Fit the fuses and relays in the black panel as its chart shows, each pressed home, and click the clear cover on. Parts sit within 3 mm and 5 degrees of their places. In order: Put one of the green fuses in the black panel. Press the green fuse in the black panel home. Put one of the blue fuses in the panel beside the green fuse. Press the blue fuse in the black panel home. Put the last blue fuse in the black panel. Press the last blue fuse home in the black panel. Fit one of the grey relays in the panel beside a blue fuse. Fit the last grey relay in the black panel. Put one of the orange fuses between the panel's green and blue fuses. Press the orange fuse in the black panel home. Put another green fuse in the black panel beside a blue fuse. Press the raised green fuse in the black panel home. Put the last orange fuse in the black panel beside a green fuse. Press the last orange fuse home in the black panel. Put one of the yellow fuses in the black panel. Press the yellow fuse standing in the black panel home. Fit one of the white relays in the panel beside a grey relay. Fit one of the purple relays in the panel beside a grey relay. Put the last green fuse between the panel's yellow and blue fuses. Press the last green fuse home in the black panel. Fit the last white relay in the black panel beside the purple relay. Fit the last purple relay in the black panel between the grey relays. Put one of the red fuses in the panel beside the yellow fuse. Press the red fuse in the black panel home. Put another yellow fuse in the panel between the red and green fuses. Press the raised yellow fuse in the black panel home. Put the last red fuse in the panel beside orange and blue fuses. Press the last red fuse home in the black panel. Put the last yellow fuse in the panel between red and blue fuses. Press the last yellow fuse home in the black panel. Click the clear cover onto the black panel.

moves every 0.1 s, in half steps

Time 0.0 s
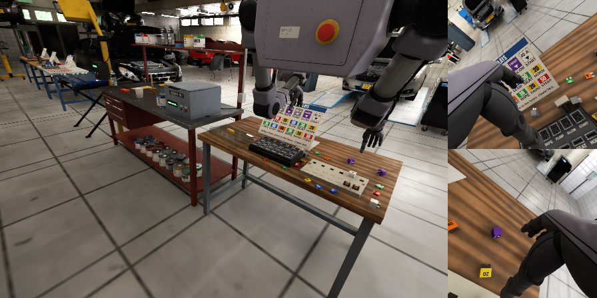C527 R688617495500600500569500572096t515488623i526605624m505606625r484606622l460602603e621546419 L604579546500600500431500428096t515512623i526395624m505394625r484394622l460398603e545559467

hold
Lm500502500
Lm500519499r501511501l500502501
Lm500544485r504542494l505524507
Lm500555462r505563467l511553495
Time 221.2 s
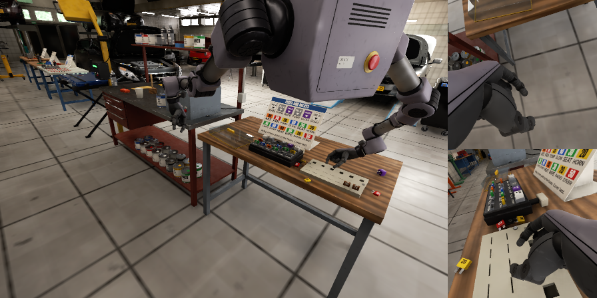C527 R649642492436571471468510594019t515522624i523570625m505543574r489540566l473537559e678542438 L441603504488582443463444426024t515480624i523427625m505456574r489460566l473462559e478535450

hold
B502494496
B504482488
R505498503 B506468479
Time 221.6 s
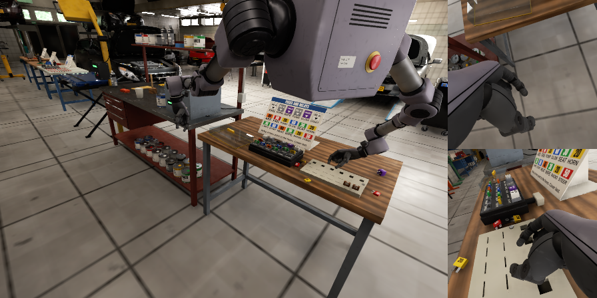C527 R655642493435571472470510595019t515522624i523570625m505543574r489540566l473537559e681542438 L447603510487582444461444427024t515480624i523427625m505456574r489460566l473462559e482535453

B507457472
B509448465
B510443461
B510439459
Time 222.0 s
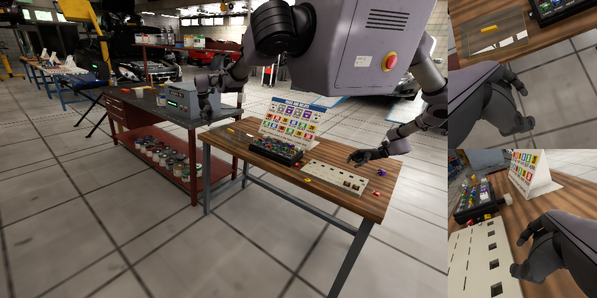C527 R685642495432571480481510598019t515522624i523570625m505543574r489540566l473537559e703542438 L480603535481582445453444432024t515480624i523427625m505456574r489460566l473462559e506535473

B510438459
B510440460
B509446463
B508455469
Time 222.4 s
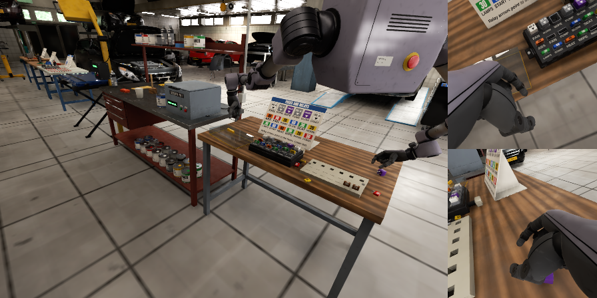C527 R718642494431571488492510599019t515522624i523570625m505543574r489540566l473537559e729542435 L519603557475582448446444438024t515480624i523427625m505456574r489460566l473462559e538535494

B506464476
B505475483
B502488492
hold
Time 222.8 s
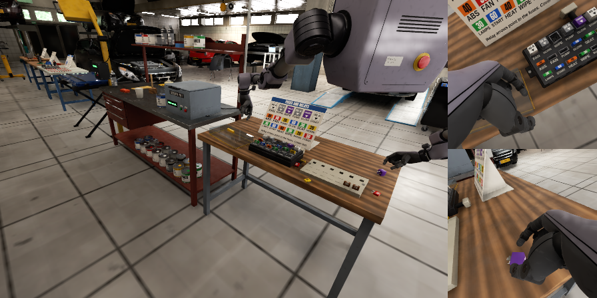C527 R729642493430571491497510599019t515522624i523570625m505543574r489540566l473537559e741542432 L534603564472582449443444440024t515480624i523427625m505456574r489460566l473462559e554535502

hold
hold
hold
hold
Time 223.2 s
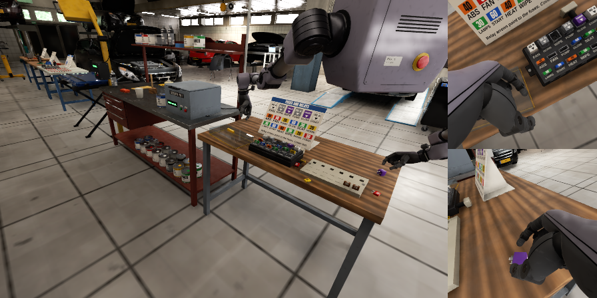C527 R728642493430571491497510599019t515522624i523570625m505543574r489540566l473537559e741542432 L533603564473582449443444440024t515480624i523427625m505456574r489460566l473462559e553535501

hold
R500508510500498500500t499498500i500503500
R501518518500496500500
R501530516
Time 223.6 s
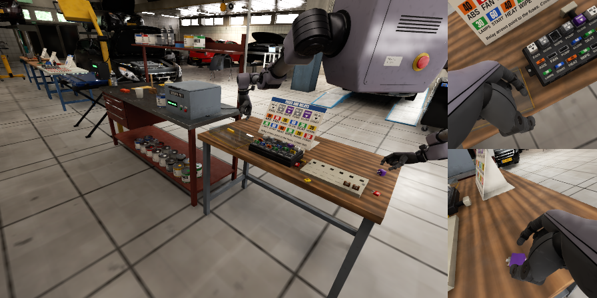C527 R729645495430571489495510599022t515521624i523572625m505543574r489540566l473537559e739545434 L533603564473582449443444440024t515480624i523427625m505456574r489460566l473462559e553535501

R501540506500498500500
R500540500
R498532500
R500522500
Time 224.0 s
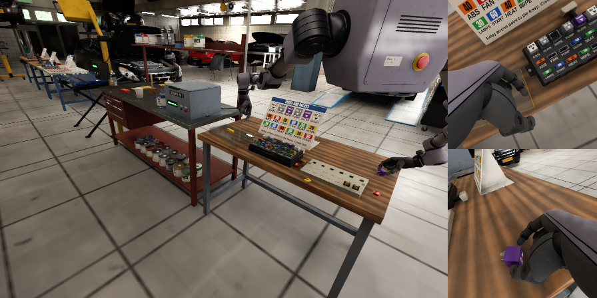C527 R729652495430571489494510599022t515520624i523573625m505543574r489540566l473537559e732553441 L533603564473582449443444440024t515480624i523427625m505456574r489460566l473462559e553535501

R500518500
R500510500
hold
hold
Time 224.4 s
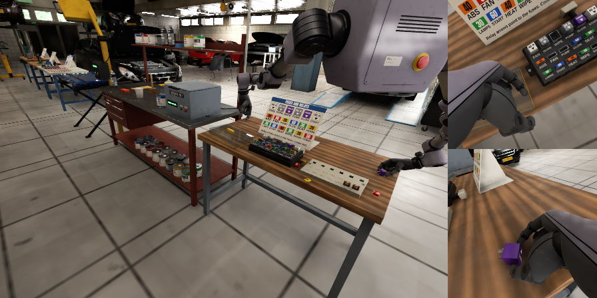C527 R729654495430571489494510599022t515520624i523573625m505543574r489540566l473537559e730555444 L533603564473582449443444440024t515480624i523427625m505456574r489460566l473462559e553535501

hold
Rt501501500
Rt501505500i500496500
Rt500508500i499493500
Rt500509500i499490500
Rt500503500i500497500
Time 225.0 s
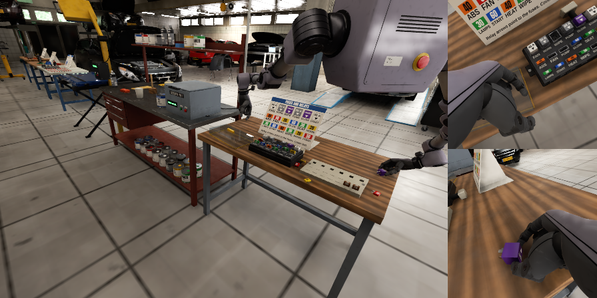C527 R729654495430571489494510599013t515527624i522567625m505543574r489540566l473537559e730555444 L533603564473582449443444440024t515480624i523427625m505456574r489460566l473462559e553535501

Rt501514497i499487496m500500498r500500498l500501498
Rt503526491i498476490m500500497r500500497l500500497
Rt504532487i498470486m500500497
Rm500500497r500500497l500500498
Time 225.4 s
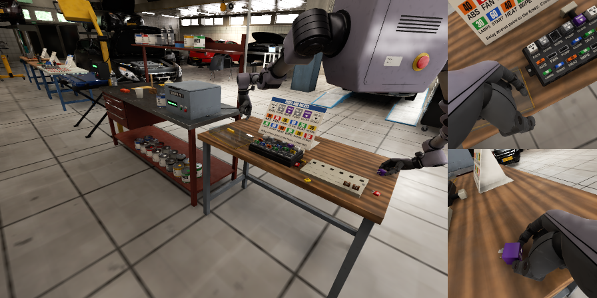C527 R729654495430571489494510599010t514530624i522565625m505543572r489540563l473537557e730555444 L533603564473582449443444440024t515480624i523427625m505456574r489460566l473462559e553535501

R500494500t505532486i497468485m500500497r500500497l500500498
R500486500m500500497l500500498
R502476500m500500497r500501497l500500498
R493470503502496500500t509530487m500500497l500501498
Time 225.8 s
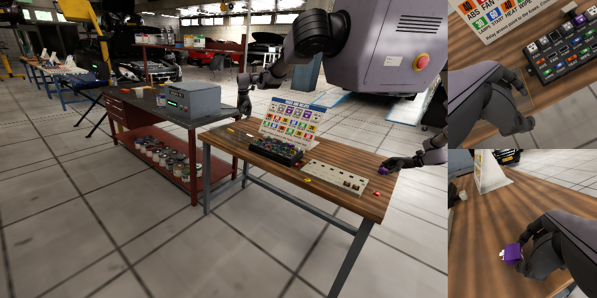C527 R729651495430571489494510599008t510531623i522565625m505543568r489540560l473538554e733552440 L533603564473582449443444440024t515480624i523427625m505456574r489460566l473462559e553535501

R458470524514480497500t510529488i497469486m500500497r500501497l500501498
R420474548526462497500i498470487m500500497r500501498l500501498
R398476560534452496500t510528489i497471487r500501498
R394476563537450493500t510527490i498472488m500501498r500501499l500501499
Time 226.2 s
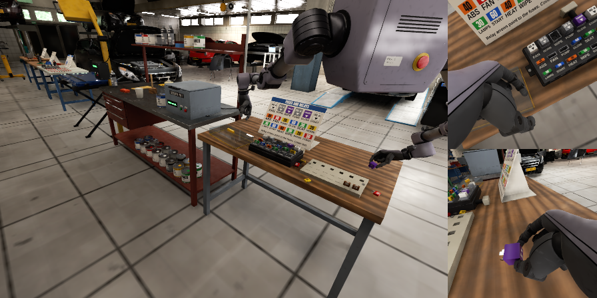C527 R714646504436575485470494595009t512531623i522565625m505543564r488542557l473539552e733553439 L533603564473582449443444440024t515480624i523427625m505456574r489460566l473462559e553535501

R394474561541450492500t509525491i498473489r500501499
R394474561544450494500i498474489m500501499l500501499
R394474561546452493500t507525491
R394474561548452493500t506525491
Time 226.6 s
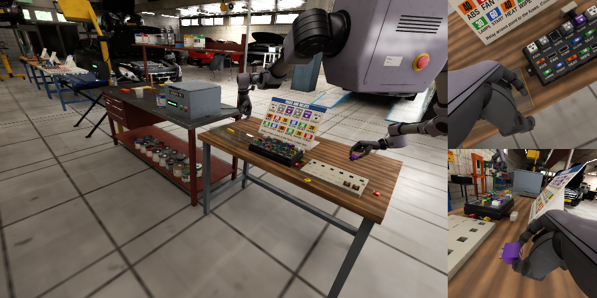C527 R691640517446583488436469571010t514529624i522565625m505545563r488543556l472540551e724561444 L533603564473582449443444440024t515480624i523427625m505456574r489460566l473462559e553535501

R391474559549452493500
R393474559551454492500
R395474559551456492500t506527490
R393474559554456494500
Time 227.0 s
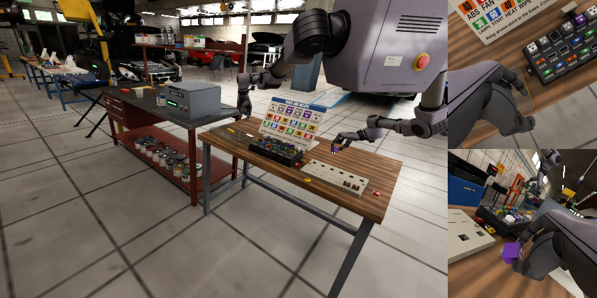C527 R667635531453588505416454527010t515529624i522565625m505545563r488543556l472540551e708569453 L533603564473582449443444440024t515480624i523427625m505456574r489460566l473462559e553535501

R393476559554456494500i498473488
R397478556553458492500
R395476559555460491500
R395476557555460491500
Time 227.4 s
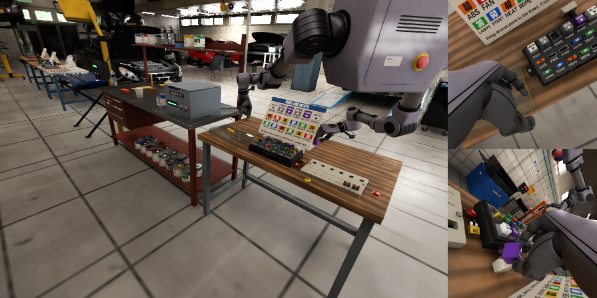C527 R644630545453584526412457480010t515529624i522565625m505545563r488543556l472540551e689573465 L533603564473582449443444440024t515480624i523427625m505456574r489460566l473462559e553535501

R395478557555460491500
R399480556555462491500t506528489i498472488
R419482546546470493500
R445486531531480494500
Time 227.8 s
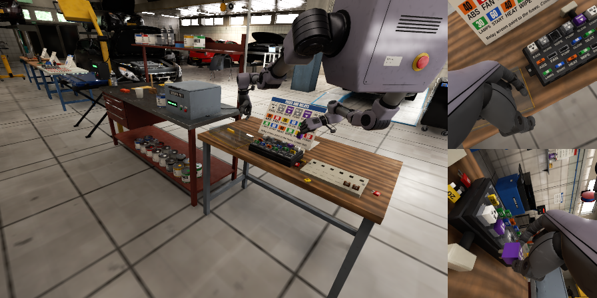C527 R623625557448573544421478443010t515529624i522565625m505545563r488543556l472540551e671571476 L532603564472582449443444440024t515480624i523427625m505456574r489460566l473462559e553535501

R473494517518490497500
R491498506
hold
hold
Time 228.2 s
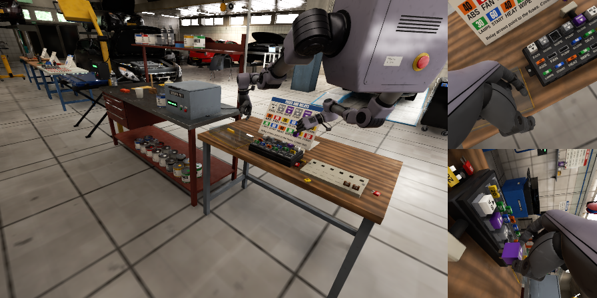C527 R619624560447570547423484438010t515529624i522565625m505545563r488543556l472540551e667570478 L533603564473582449443444440024t515480624i523427625m505456574r489460566l473462559e553535501

B500502500
B501510500
B503524500
B505539500
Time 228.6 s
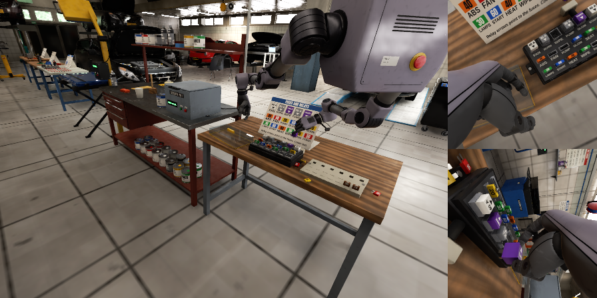C527 R615624560447570547423484438010t515529624i522565625m505545563r488543556l472540551e663570477 L529603564473582449443444440024t515480624i523427625m505456574r489460566l473462559e548535501

B505548499
B505549499
B505543499
B503528500
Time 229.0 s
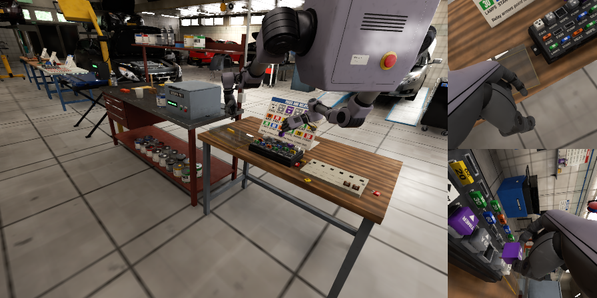C527 R593624559447570547423483438010t515529624i522565625m505545563r488543556l472540551e642570477 L507603563472582449443443440024t515480624i523427625m505456574r489460566l473462559e528535501

B501511500
hold
hold
hold
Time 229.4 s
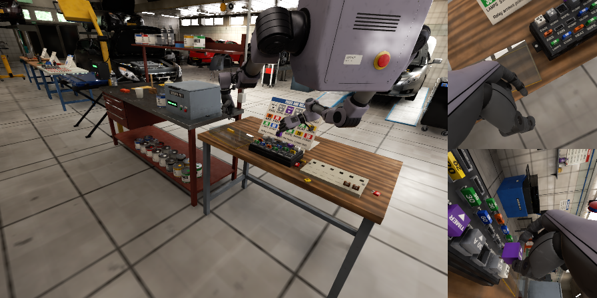C527 R592624559447570547423484438010t515529624i522565625m505545563r488543556l472540551e639570477 L505603563473582449443444440024t515480624i523427625m505456574r489460566l473462559e525535500

hold
hold
hold
R498532502500498500500
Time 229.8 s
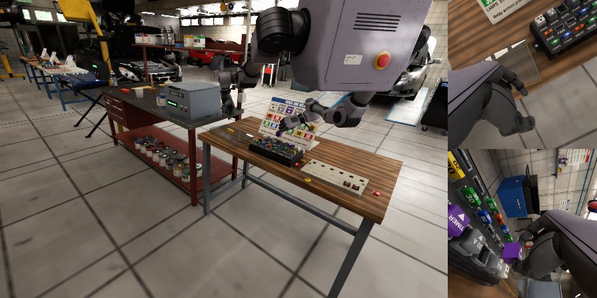C527 R591624559447570547423484438010t515529624i522565625m505545563r488543556l472540551e639570477 L505603563472582449443444440024t515480624i523427625m505456574r489460566l473462559e525535500

R499560504
R501550504500498500500
R502528500
R502516500
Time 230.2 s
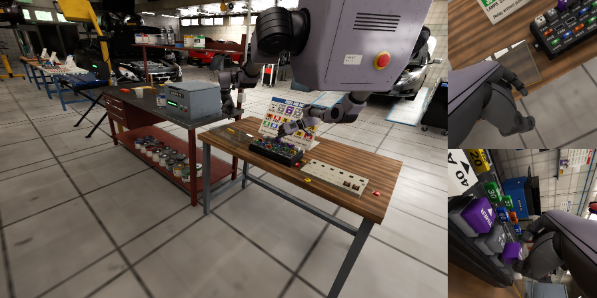C527 R591634559446570547424483437010t515529624i522565625m505545563r488543556l472540551e639568482 L505603563472582449443444440024t515480624i523427625m505456574r489460566l473462559e525535500

R500512500
R500508502
R500506500
R500506500
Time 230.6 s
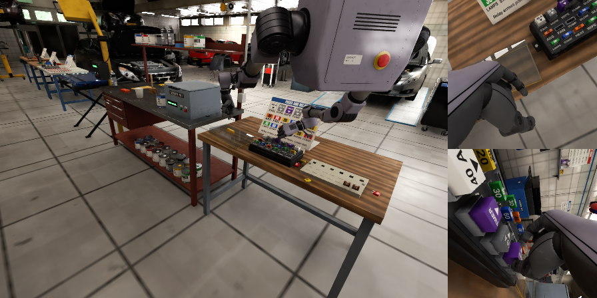C527 R591636559446570547424484437010t515529624i522565625m505545563r488543556l472540551e639567484 L505603563472582449443444440024t515480624i523427625m505456574r489460566l473462559e525535500

R500506500
hold
hold
R500506500
R500510500
